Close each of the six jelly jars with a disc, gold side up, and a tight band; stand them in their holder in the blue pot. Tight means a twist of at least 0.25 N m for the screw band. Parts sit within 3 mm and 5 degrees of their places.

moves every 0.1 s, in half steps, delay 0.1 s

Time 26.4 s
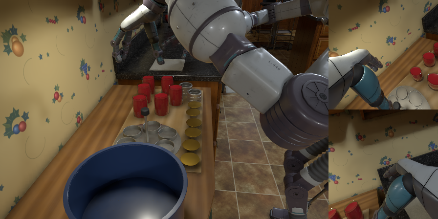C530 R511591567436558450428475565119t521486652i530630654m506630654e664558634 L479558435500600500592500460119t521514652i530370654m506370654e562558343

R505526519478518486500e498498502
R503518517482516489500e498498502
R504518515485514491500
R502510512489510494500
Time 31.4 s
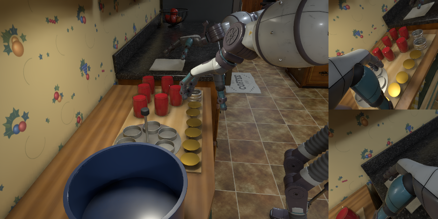C530 R512598573433555450440500580119t521486652i530630654m506630654e664557634 L531595429498600502578502438119t521514652i534371654m509370654e601505314

L493506493502498500500e510520491
L493506493e507520495
L493506495502498500500e505522495
L495508495e505524495
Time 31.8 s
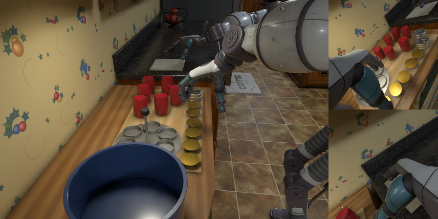C530 R512598573433555450440500580119t521486652i530630654m506630654e664558634 L530597428498600503579503439119t521514652i534371654m509370654e603508313

L492508497500498500500e501524496
L492510499500498500500e498526498
L492508501e498528498
L494510501e498526498
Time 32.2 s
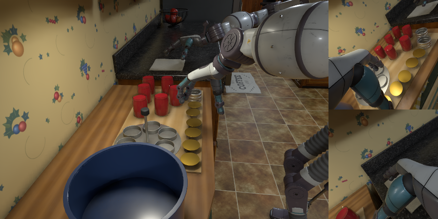C530 R512598573432554450440500580119t521486652i530630654m506630654e664557634 L529598427498600503580503440119t521514652i534371654m509370654e603513312

L494508501e498524498
L493510503e496526497
L493510505e494522499
L493510505e494518499
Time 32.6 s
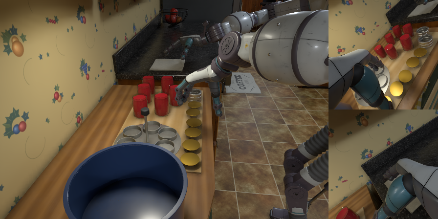C530 R512598573433555450440500580119t521486652i530630654m506630654e664557634 L527600428498600504580503440119t521514652i534371654m509370654e603519312

L493508507500502500500e494520499
L493508507e491520503
L493508507500502500500e492516501
L495508507e489516502
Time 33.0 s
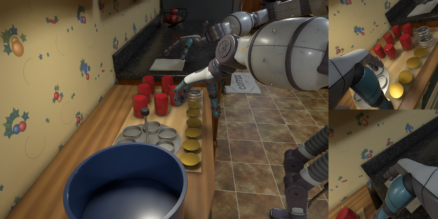C530 R512598573433555450440500580119t521486652i530630654m506630654e664558634 L526602429498600504580504439119t521514652i534371654m509370654e601523312

L494504509500502500500e489514504
L494506509e488512502
L495506507498502500500e487510504
L493504507498502500500e487508504
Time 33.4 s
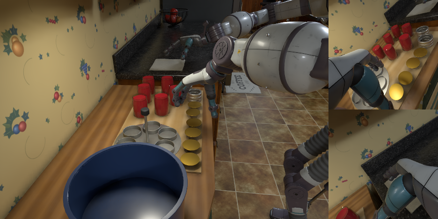C530 R512599573433555450440500580119t521486652i530630654m506630654e664558634 L525603431499600504579503439119t521514652i534371654m509370654e599526313

L495504505498504500500e489508504
L495504505e493506505
Re500500498 L495502505e493508503
hold
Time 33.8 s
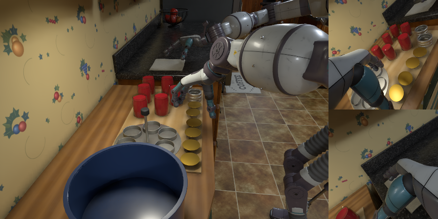C530 R512599573433555450440500580119t521486652i530630654m506630654e664558634 L524604432499600502578502437119t521514652i534371654m509370654e597527314

L497502504498502502500
L500508502
L497502504
hold
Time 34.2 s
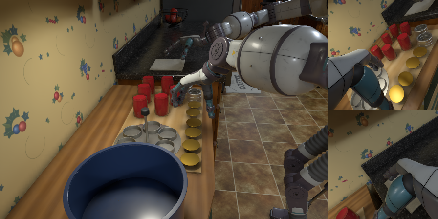C530 R512598573433555450440500580119t521486652i530630654m506630654e664558634 L523605433498600501577502436119t521514652i534371654m509370654e596528314

hold
hold
L500520500t500498501i500505501m500502500
L500542500t500495501i500509501m500506500
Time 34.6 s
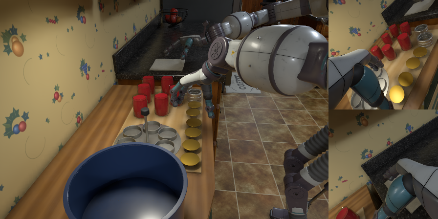C530 R512598573433555450440500580119t521486652i530630654m506630654e664558634 L523605433498600501577502436119t521514652i534371654m509370654e595528314

L500562500t500491501i500511500m500509500
L500568500t500489501i500510500m500510500
L500562500t500489501i500509500m500511500
L500546500m500511500
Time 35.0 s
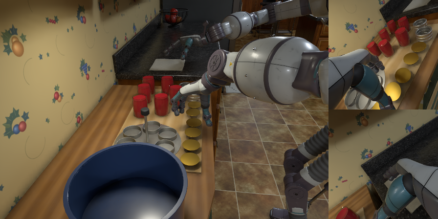C530 R512598573433555450440500580119t521486652i530630654m506630654e664558634 L523615433499600501577502436104t521506653i534383654m509379654e593529316

L500524500i500505500m500510500
Lt500498498i500504500m500505500
Lt500495499m500503500
Lt500502500i500501500
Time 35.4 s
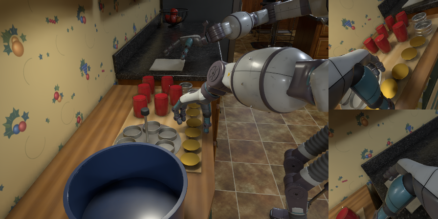C530 R512598573433555450440500580119t521486652i530630654m506630654e664558634 L523622433498600501577502436085t522497654i534391655m509391654e591530317

Lt500502500i500502500m500502500
L500506500t500497500i500503500m500502500
L502530500t500492500i500506500m500505500
L502552500t500489500i500508500m500508500
L500544500500504500500t500489500i500510500m500510500
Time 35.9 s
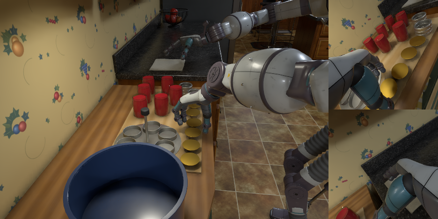C530 R512598573433555450440500580119t521486652i530630654m506630654e664558634 L523624433498600501577502436078t522493654i534395655m509395654e590531317

L498518500t500490500i500505500m500505500
Lt500492500i500504500m500505500
L502500500500498500500t500502500i500501500m500501500
L502500500500496500500
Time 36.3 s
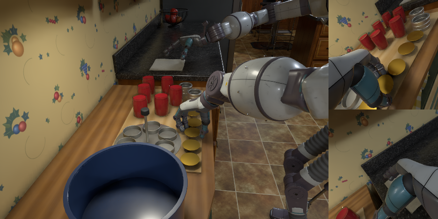C530 R512598573433555450440500580119t521486652i530630654m506630654e664558634 L523629433498600501576502435058t522482654i534403655m509403655e589532318

hold
Lt500499500i500502500m500502500
hold
Lt500498500
R503500496500502500500t500502501i500499501m500498500 L500494502
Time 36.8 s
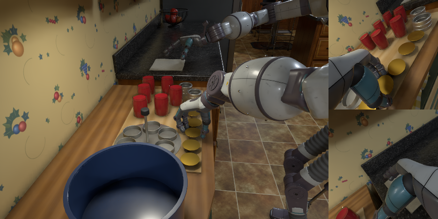C530 R512598573433555450440500580119t521486652i530630654m506630654e664558634 L523630433498600501577502436059t522484654i534405655m509405655e588532318

R520502479500504500500t500505501i500495501m500495500 L499470506
R540502454500508498500t500508501i500492501m500492500 L495444517
R562504431501512496500t500509501i500491500m500490500e499518494 L488430545500502500500
R573502415503516496500t500510500i500495498m500489500e489522490 L482430574e444502533
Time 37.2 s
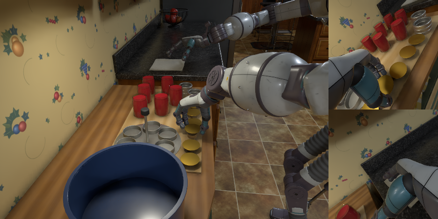C530 R516599569432555452443500582111t522492653i530621656m506625654e665560633 L523624434498600501577502436058t522484654i534405655m509405655e589531318

R576506407503516496500t500510500i500497498m500489500e480532485 L476434595500504500500e421502548
R572508411503514496500t500510500i500496499m500489500e473538481 L473436601
R561508427501512496500t500504500i500495500m500495500e471534481 L473440601
R546502445501510496500t500504500m500496500 L475438599500502500500
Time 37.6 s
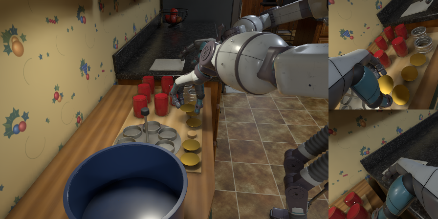C530 R531600552428557461452500588088t522505653i530615655m506611654e662566631 L519610451498600502576502435058t522484654i534405655m509405655e575532326

R525500470t500503500i500495500 L475440601500504500500
Rt500501500i500499500m500499500 L475448603500504500500
R500500500t500510500i500493500m500496500 L472462609e416490589
Rt500501500i500498500m500499500 L473476615500504502500e417492598
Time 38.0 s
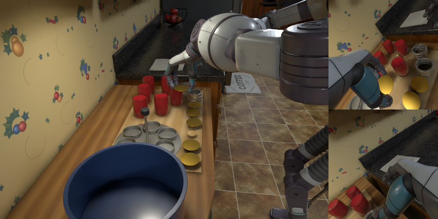C530 R537600544427558464456500590080t522508653i530609655m506608654e658570628 L514599472499600501574502433058t522484654i534405655m509405655e558531341

Rt500505500i500496500m500498500 L473494615e422500603
Rt500496500i500501500m500501500 L473510615502504500500e430508606
L471516613
L471524613502504502500
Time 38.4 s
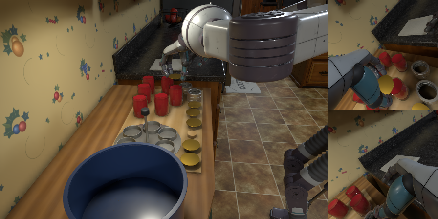C530 R537600544427559464456500590073t522512653i530605655m506606654e658570629 L508596496499600501573502432058t522484654i534405655m509405655e543531362

L471528611
R500500500 L472528607500502502500e458516605
L477522589e469510586
L483516566502502502500
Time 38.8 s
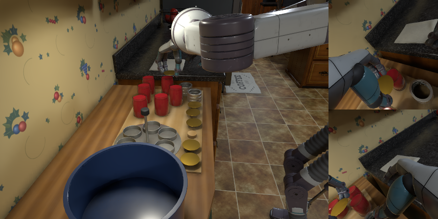C530 R537600544427559464456500590077t522509653i530606655m506606654e658570629 L503602518499600501572501430058t522484654i534405655m509405655e532534384

L490508535
hold
L500500498
hold
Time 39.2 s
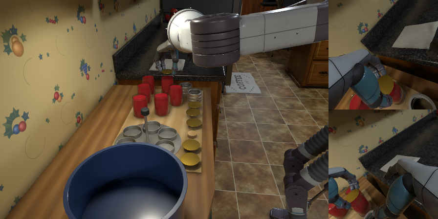C530 R537600544427559464456500590077t522509653i530606655m506606654e658569629 L501604528498600501571502430058t522484654i534405655m509405655e530535393

hold
hold
L496512499
L494524499
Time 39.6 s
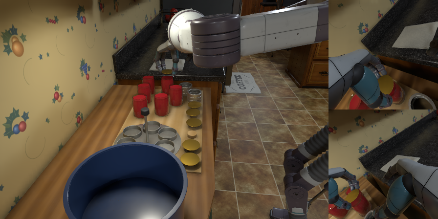C530 R537600544427559464456500590077t522509653i530606655m506606654e658569629 L501604528498600502571503430058t522484654i534405655m509405655e530536393

L494532499
L496528499
L498518500
hold
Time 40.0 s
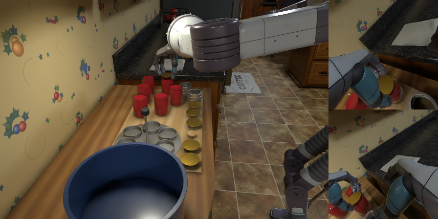C530 R537600544427559464456500590077t522509653i530606655m506606654e658569629 L500609527498600502571502430058t522484654i534405655m509405655e530539393

L500498500500500500500
hold
hold
L500500500500502500500t500499500
L500500500500504500500t500501500i500499500m500499500
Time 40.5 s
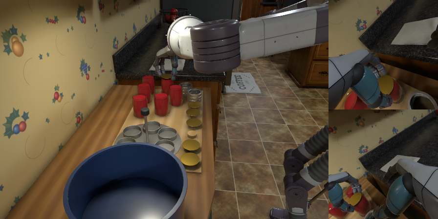C530 R537600544427559464456500590077t522509653i530606655m506606654e658569629 L500610527498600502571502429058t522484654i534406655m509405655e530539393

L500500500500506500500
L500498500500506500500t500502500i500498500m500498500
L500488500
L500476500t500503500i500495500m500495500e498480498
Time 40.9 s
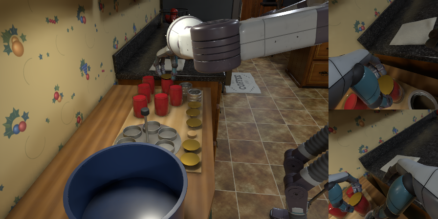C530 R537600544427559464456500590077t522509653i530606655m506606654e658569629 L500610527498600502568502427061t521485654i534404655m509404655e530539393

L500466500t500506500i500491500m500491500
L502464500500502498500t500506500i500491500m500491500
L514462498500516498500t500504500
L531466497500536500500t500500499
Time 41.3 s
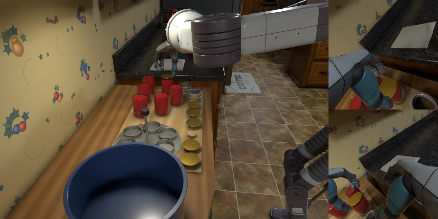C530 R537600544427559464456500590077t522509653i530606655m506606654e658569629 L500603527499600502567502426076t521491654i534395655m509395655e530535392

L551484496500556500500t500499500e506476477
L567506497500572500500t500499500e505474481
L571534498498578498500e504494490
L569562497498580498500e501524504
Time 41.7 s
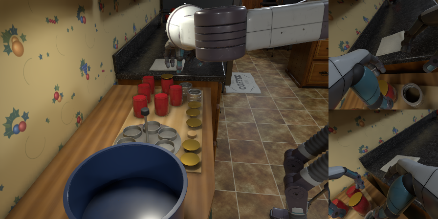C530 R537600544427559464456500590077t522509653i530606655m506606654e658569629 L511601526498600502531502405076t521490653i534394655m509394655e531531388

L563576498498570498500e498542514
L549568498498556498500e497542516
L533544499498536498500
L516520501
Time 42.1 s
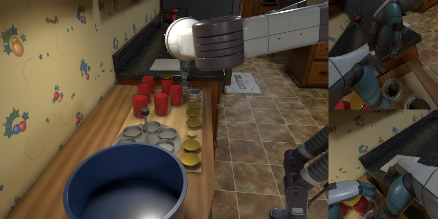C530 R537600544427559464456500590077t522509653i530606655m506606654e658570629 L523614526499600500487500401076t521490653i534394655m509394655e531536390

hold
hold
L500500500
L498512500t500497500i500503500m500504500
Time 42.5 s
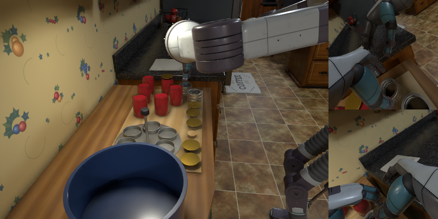C530 R537600544427559464456500590077t522509653i530606655m506606654e658569629 L524615526500600500484500401076t521490653i534394655m509394655e531538391

L498534500500502500500t500496500i500505500m500505500
L498546498t500496500m500505500
L498538500500500500500t500496500i500505500m500505500
L500520500500500500500t500496500i500505500m500505500
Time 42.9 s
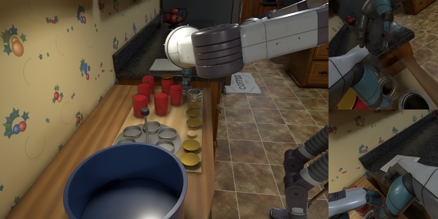C530 R537600544427559464456500590077t522509653i530606655m506606654e658569629 L524622526500600500483500402068t521487653i534398655m509399655e531542391

L500508500500504500500t500496500i500505500m500505500
Lt500501500i500501500m500501500
Lt500494499i500503499m500503499
Lt501486498i499506499m500506498
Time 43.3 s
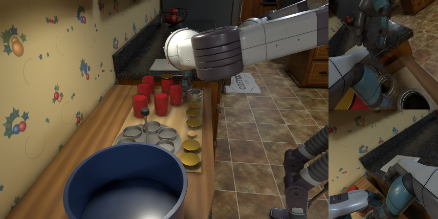C530 R537600544427559464456500590077t522509653i530606655m506606654e658569629 L524623526500600500481500402063t521486653i534402655m509402655e531543392

Lt501480498i499508499m500509498
L500500500i499508499
L500486500t501480498i499511499m500510498e498486500
L500462500500498500500
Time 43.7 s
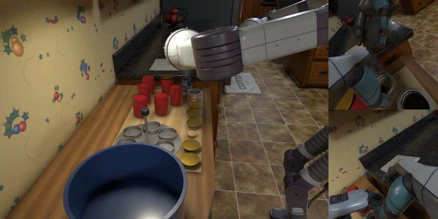C530 R537600544427559464456500590077t522509653i530606655m506606654e658569629 L524623526500600500481500402060t522483653i534403654m509403654e531543392

R493506495 L494432501500492500500
R476520488 L486412500500482500500
R457536477 L474400500500468500500e500438486
R440548470 L461400502500452500500
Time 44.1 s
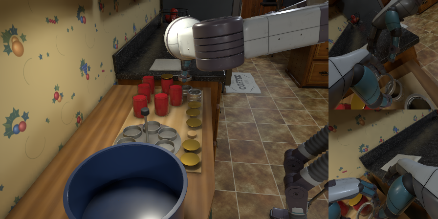C530 R534602543427559464456500590077t522509653i530606655m506606654e657571627 L522609526500600500490500401060t522483653i534403654m509403654e531537390

R433554466e440536462 L451416502500436500500e502460488
R433556466e440534460 L443446503500426500500e501518494
R442550470e447530463 L439472502500418500500e499536508
R453538476 L435486503500416500500e494522523
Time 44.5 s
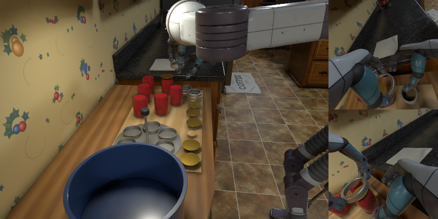C530 R520613536428559464456500590077t522509653i530606655m506606654e645578620 L511594526501600500535500406060t522483653i534403654m509403654e531530388

R470524485 L442494505500424502500e491504531
R487510494 L455498505500440502500e490500533
L471502503499460504500
hold
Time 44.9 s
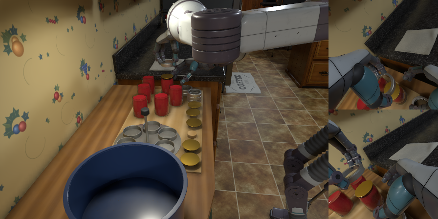C530 R515618533427559464456500590077t522509653i530606655m506606654e639581616 L501593527501600501575499434060t522483653i534403654m509403654e530533393

L496502499498494502500
hold
hold
R479518490t500503500i500497500m500497500 L504502499500484502500
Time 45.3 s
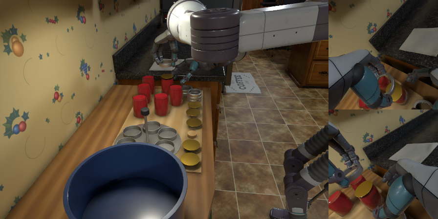C530 R515617533427559464456500590077t522509653i530606655m506606654e639581616 L499593527500600500578500438060t522483653i534403654m509403654e529533395

R459534479t500505500i500495500m500495500 L507502497500464500500
R448544471m500495500 L504504499500440500500
R448540473t500504500i500495500m500495500e460520461 L498504498498420500500e487500567
R457534479t500504500i500495500m500495500e467512468 L500502502498404500500
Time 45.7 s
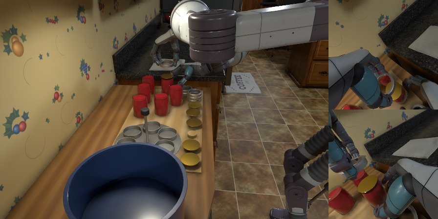C530 R507624529428559464456500590068t522514653i530602655m506601654e634585611 L500593526500600501593500464060t522483653i534403654m509403654e529534398

R470524487i501500500m500495500 L502498502498396502500
R485516491t499504500i500501500m500495500 L504500503498392502500e489508614
R495506495t499500500i500499500m500499500 L504502501496392499500e493468616
Rt500511499i500492499m500496499 L500500500496390499500e497422617
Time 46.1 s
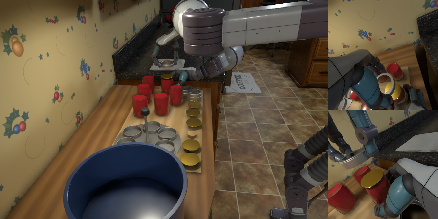C530 R502628527427559464456500590063t522516654i530601655m506598655e629587606 L500593527500600502594499535060t522483653i534403654m509403654e526535417

Rt501522497i500484498m500492498 L500498500496392499500e504400612
Rt503531494i500480497m500489497 L502500498496398499500e511408603
R500498500 L500496500496408499500e517414592
R500486500500500498500t503531494i499480497m500487498 L500494500496426499500e518430574
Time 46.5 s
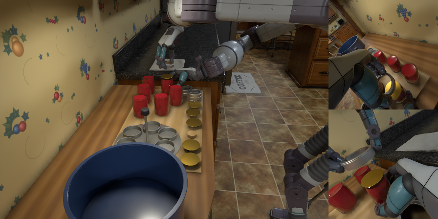C530 R501628527427559464456500590059t521518653i530597654m506598654e629587606 L501594526499600501546499589060t522483653i534403654m509403654e527519438

R500472500 L500498500496446497500e516450551
R500460500500500498500 L500498498498470498500
R500462500500500498500
R502474500500500498500 L502500498
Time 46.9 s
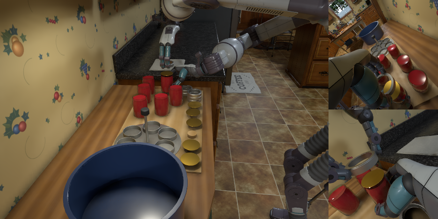C530 R501623527428560464456501590058t521518653i530597655m505597655e628585606 L500593526500600500515500599060t522483653i534403654m509403654e530509448

hold
hold
hold
L497516504e504490511
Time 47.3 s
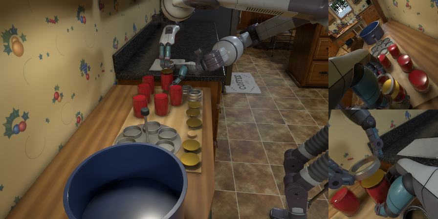C530 R501621527429560464456501590058t521518653i529597655m505597655e628584607 L500593526500600500515500599060t522483653i534403654m509403654e530509449

L495530505e508482524
L497534504498500500500e507492521
L500524502
L500522500
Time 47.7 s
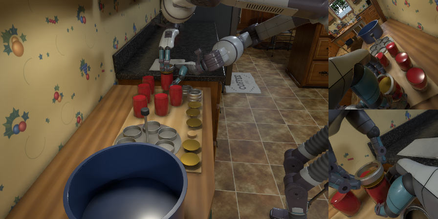C530 R501621527428560464456501590058t521518653i529597655m505597655e628584607 L500599527500600499515501599060t522483653i534403654m509403654e531507452

L500516500
L500512498
L502510498
L500506500
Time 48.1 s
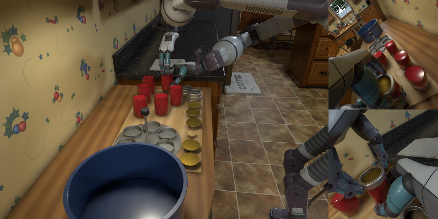C530 R501621527429560464456501590058t521518653i529597655m505597655e628584607 L500602527500600499515501599060t522483653i534403654m509403654e531509453

hold
hold
hold
L502502500500522500500
L500502500502550500500
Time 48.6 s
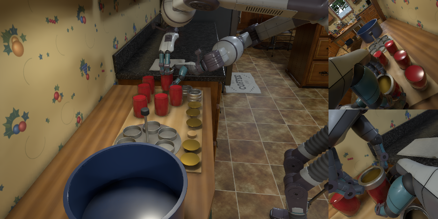C530 R501622527429560464456501590058t521518653i529597655m505597655e628584607 L500602527500600499515501599060t522483653i534403654m509403654e531510453

L500502500502580500500e498460461
L498502500502602500500
L500502500502614500500e496456424
L500504500502614500500
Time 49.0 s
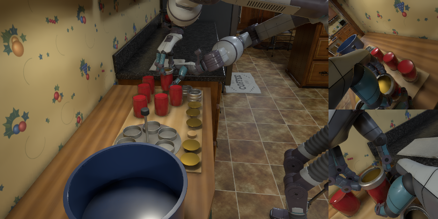C530 R501621527429560464456501590058t521519653i529597655m505597655e628584607 L499602527500600499561500579060t521483653i534403654m509403654e530503446

L500502500502614500500e498470400
L498502500502616500500
L500500502504616501500e503490387
L500506500504614499500
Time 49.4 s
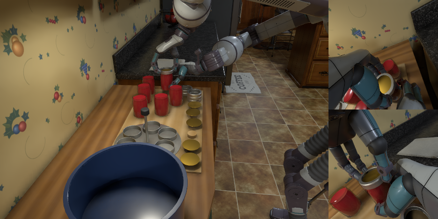C530 R501621527429560464456501590058t522519653i529598655m505597655e628584607 L499602528500600498599500510060t521484653i534403654m508404654e530497427

L500502500504602499500e507500408
L498500500504590499500
L500502502504580499500e509488457
L500502502504564499500e510476477
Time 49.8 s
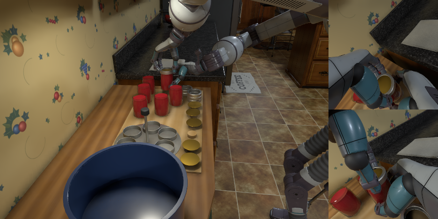C530 R501621527429560464456501590058t522519653i529598655m505597655e628584607 L500603528500600498581498441060t521484653i534404654m508404654e531496409

L498500502504552499500
L500502502504544499500
L498502502504544499500
R501496496 L498502502502544498500e493534481
